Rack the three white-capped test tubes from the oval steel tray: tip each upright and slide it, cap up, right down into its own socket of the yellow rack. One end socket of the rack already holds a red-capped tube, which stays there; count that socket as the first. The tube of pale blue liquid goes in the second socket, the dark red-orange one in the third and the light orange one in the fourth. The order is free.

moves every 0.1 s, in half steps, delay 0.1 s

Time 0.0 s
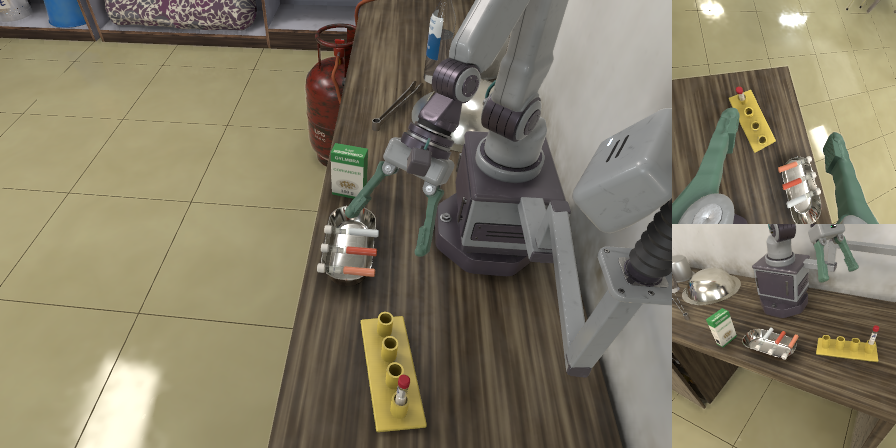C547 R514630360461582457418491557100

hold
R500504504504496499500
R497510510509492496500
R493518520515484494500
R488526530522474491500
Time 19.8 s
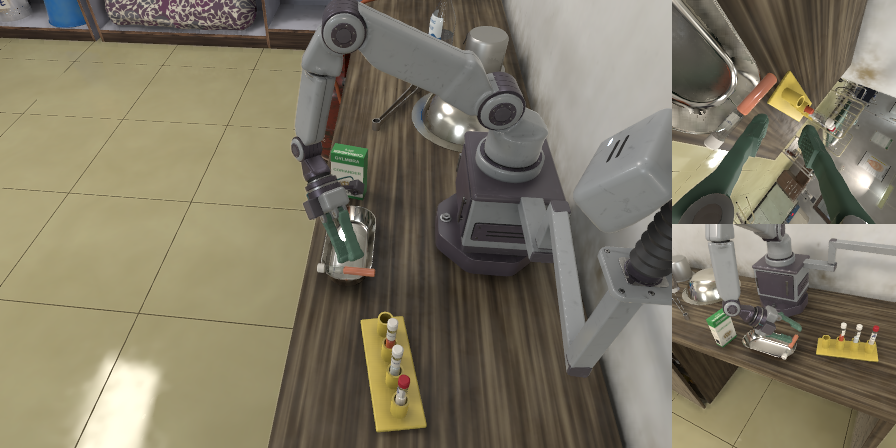C547 R503679391538564433534423445038

R477530535524526456500
R482526524518520465500
R489518515514514475500
R494510507508508486500
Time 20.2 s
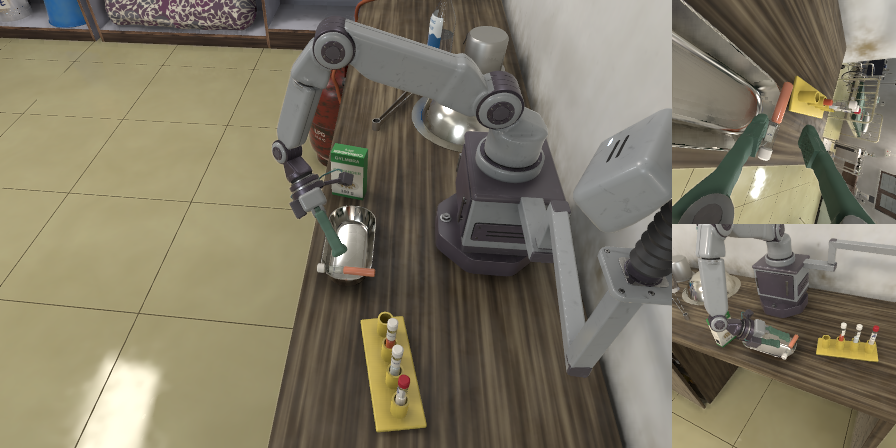C547 R498685399546562437499429430038

hold
hold
hold
R504510488499500498500
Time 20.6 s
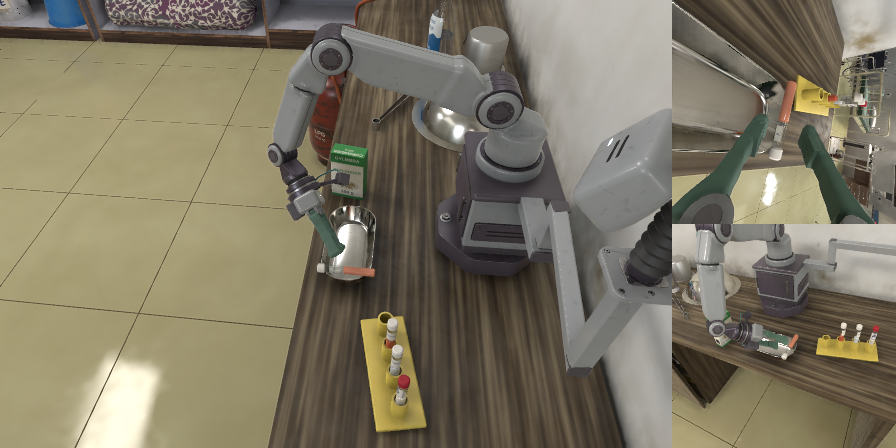C547 R497686400548561437492432427038

R506522476
R506528472501500497500
R504528473
R504524477500500500500
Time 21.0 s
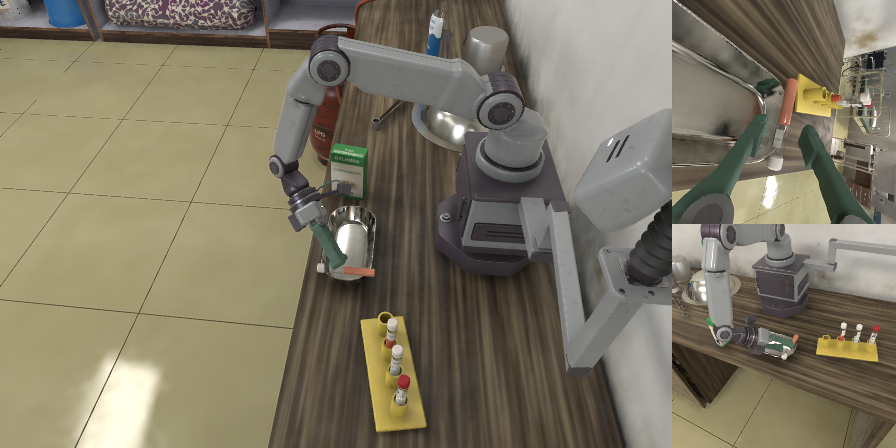C547 R498691395549560437491432427038

R503516486
R502508493
hold
hold
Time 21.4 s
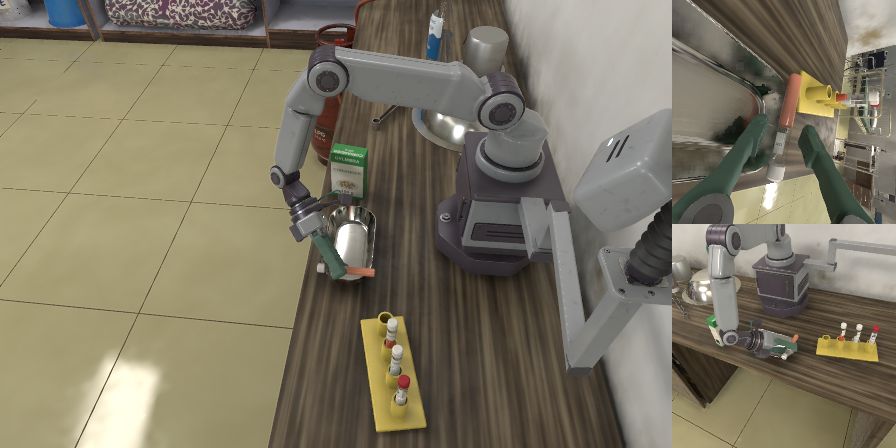C547 R499694392549560437491432427038

R500500500500500500471
hold
hold
hold
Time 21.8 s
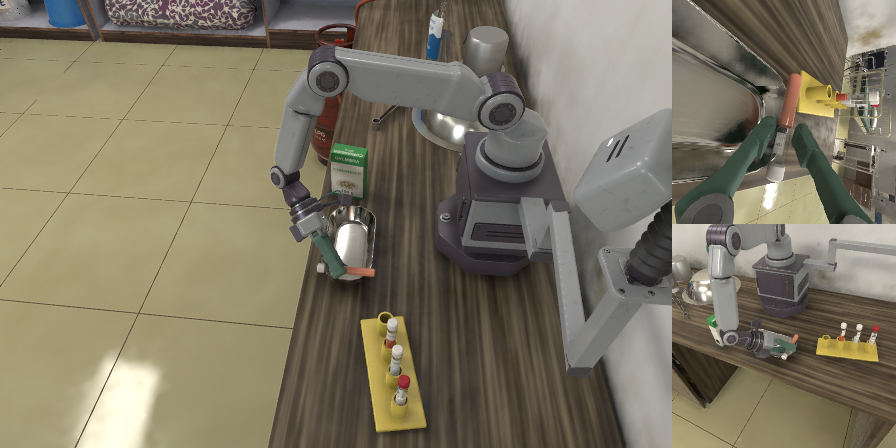C547 R499694392549560437491432427015

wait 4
R502492499496498506500
R503482497492494514500
R508474488487486527500
R514468480482480535500
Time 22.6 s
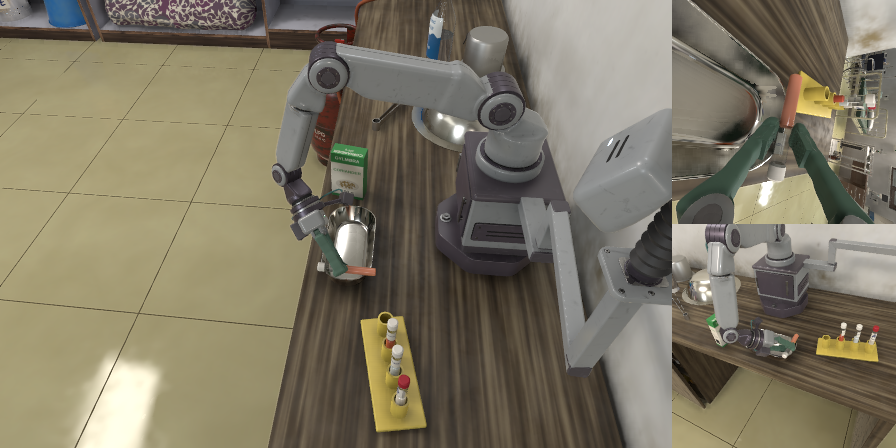C547 R499692392547561436496430429015

R520466473477476541500
R523466470474472544500
R524466467473470547500
R526468466474470549500
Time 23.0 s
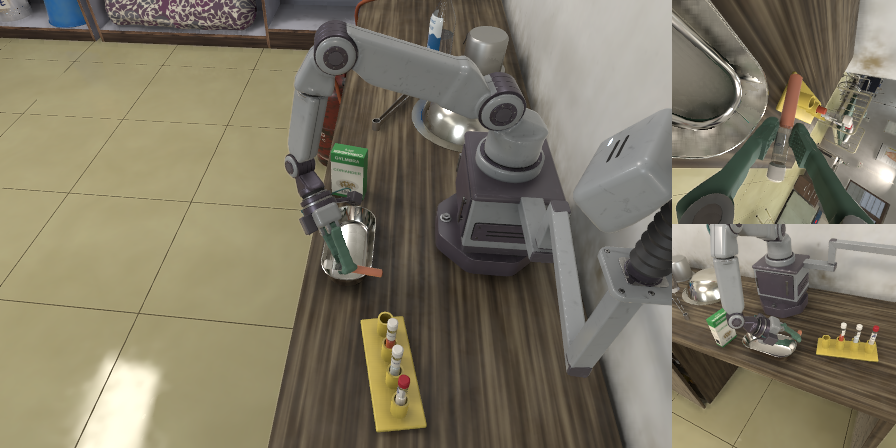C547 R502686388541563434524423441015

R526472466476470548500
R526472466476470548500
R525474465476470548500
R527474464476470548500
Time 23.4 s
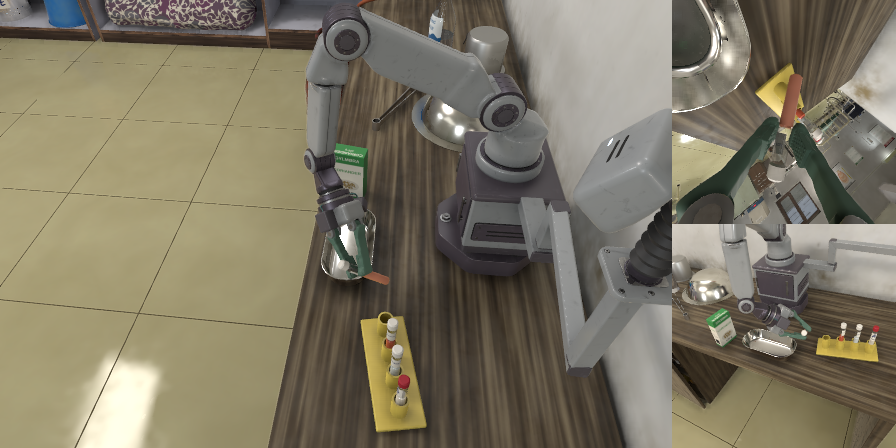C547 R508679379531564430565432467015

R527474466478470549500
R527476466478470549500
R525480465478472549500
R523486465478472549500
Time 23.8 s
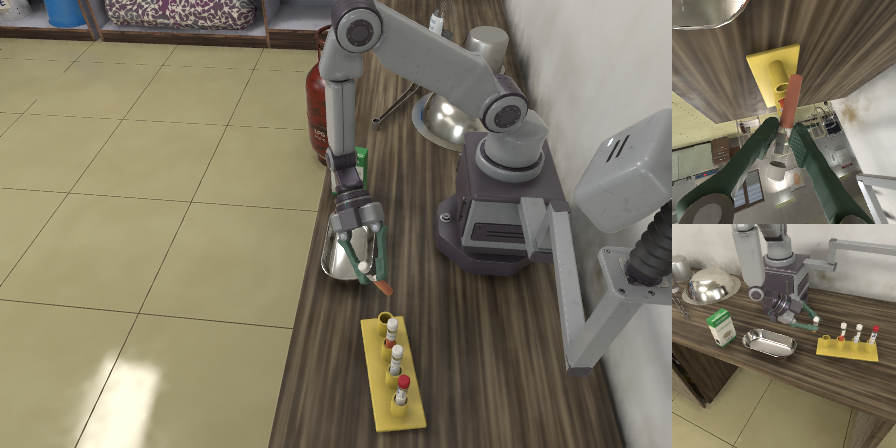C547 R514673372524562425590457494015

R521494466480474547500
R518500469483478539500
R511502479488484530500
R506502489493488520500
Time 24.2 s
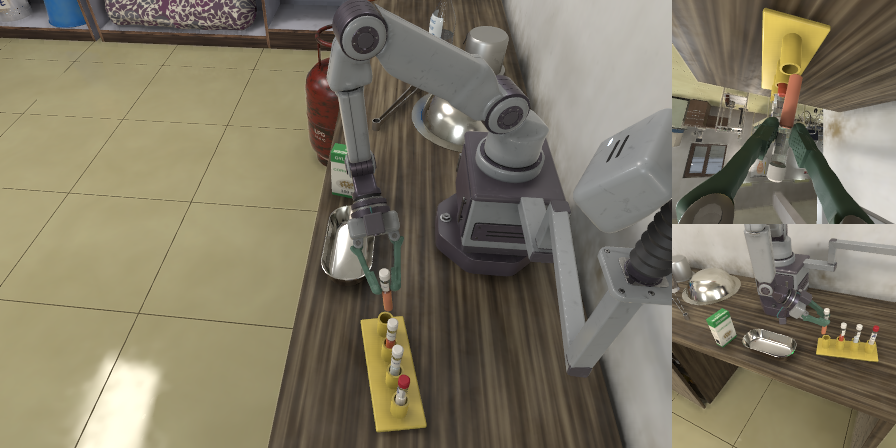C547 R518672365518558420598489515015

R502502495495494510500
hold
R500500500
hold
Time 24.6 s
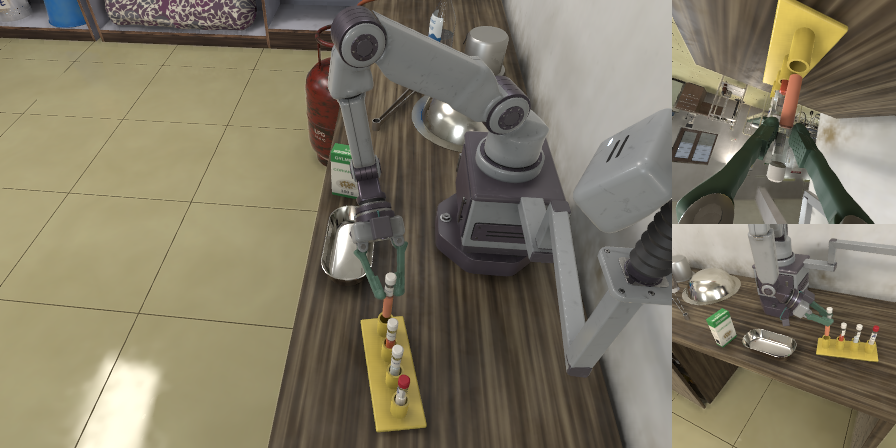C547 R519672363517556419598500520015

R500500500
R500506500
R499514498503500501500
R499522498
R502526499
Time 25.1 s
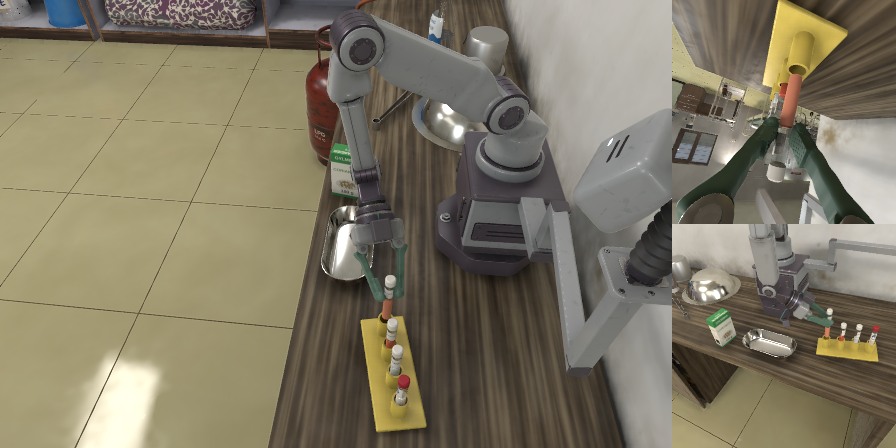C547 R519674363517557420598500520015

R500532500
R500540500
R500542500
R500536500
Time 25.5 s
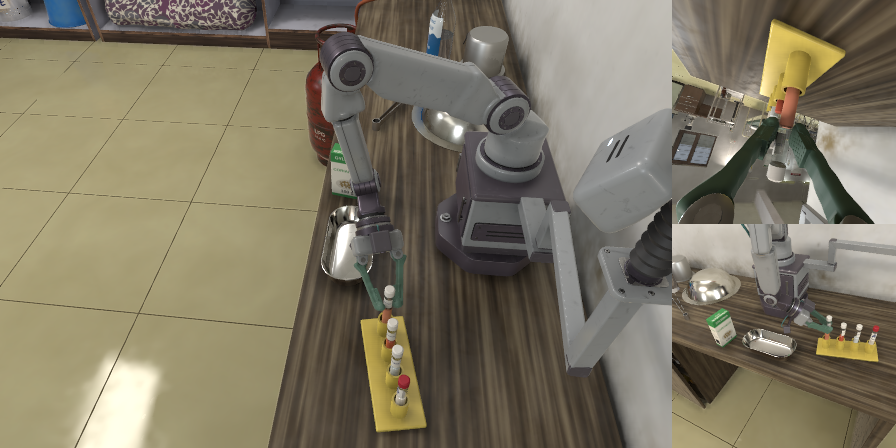C547 R519682363517557420598500520015

R498526501
R500518500
R500510500
hold
